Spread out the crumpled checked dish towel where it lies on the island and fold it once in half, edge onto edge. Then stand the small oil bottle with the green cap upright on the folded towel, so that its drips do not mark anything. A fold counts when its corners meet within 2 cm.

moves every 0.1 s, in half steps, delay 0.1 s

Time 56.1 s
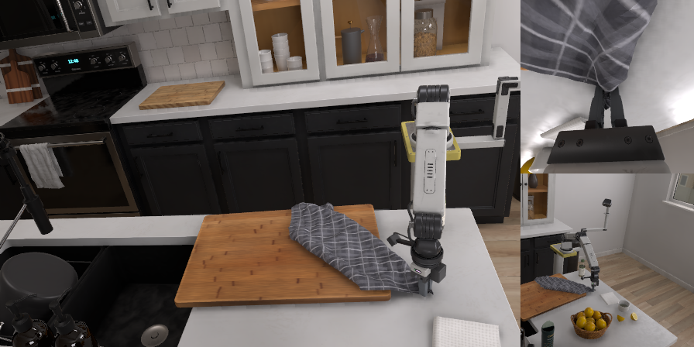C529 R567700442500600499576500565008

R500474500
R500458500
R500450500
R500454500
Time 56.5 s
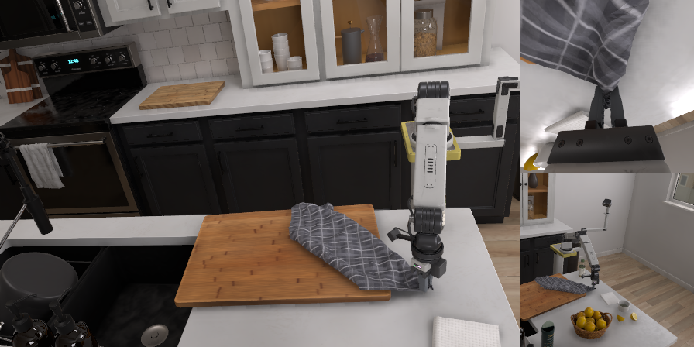C529 R567694442500600499576500564008

R500468500
R500482500
hold
hold
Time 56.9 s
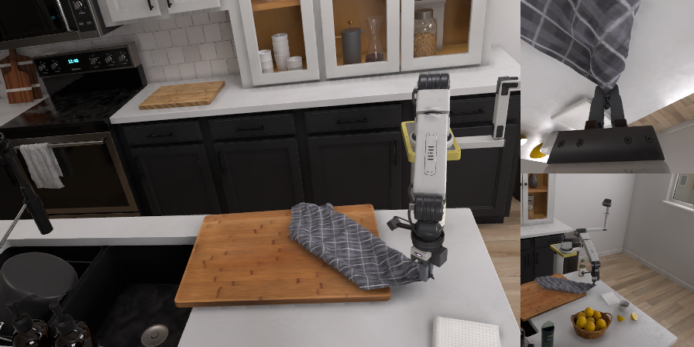C529 R567688443500600499576500564008

hold
R499484502495500496497
R497466501489500489500
R497440503481500482500
R496420505474500478500
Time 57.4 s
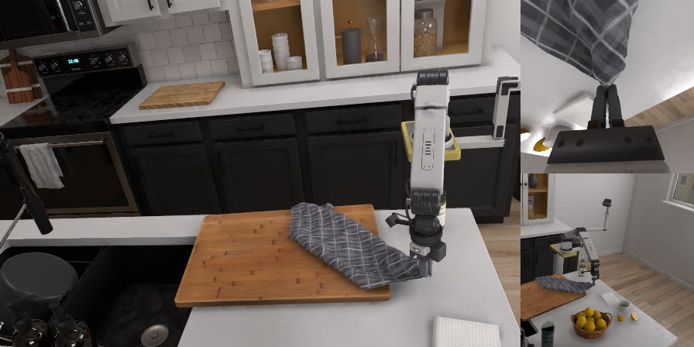C529 R566684443504600496576500564003

R496402505467498473500
R495394507464498470500
R495388507464498470500
R498386506464498470500
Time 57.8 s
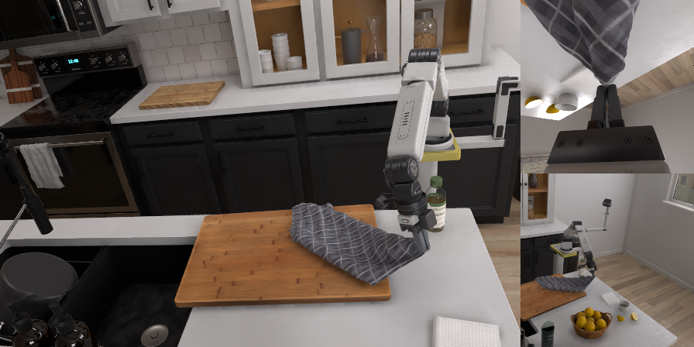C529 R565662444525592471576500565003

R498386506467498468500
R498386506469496469500
R499384504468496471500
R499382504468496471500
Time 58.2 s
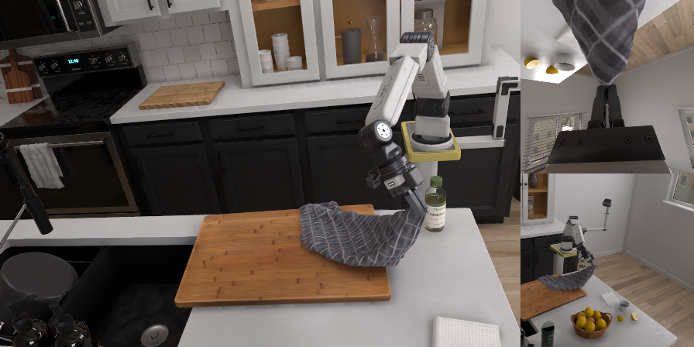C529 R565637445545575451574500567003

R498382506468496471500
R498384506469496469500
R500384504469496469500
R503386503470496472500
